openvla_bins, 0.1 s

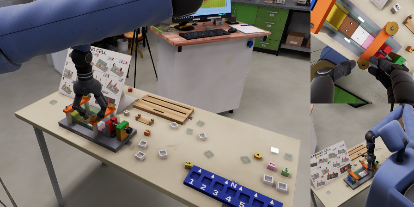R -271 50 1016, 1 85 52, 100 -3 3, 32, tips 0 -28 177, 15 26 178, -15 27 178. Base. Camera 727, 2 -85 -53

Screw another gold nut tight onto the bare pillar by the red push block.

128 128 128 129 97 109 54 128 128 128 128 128 128 128 128 128 128 128 128
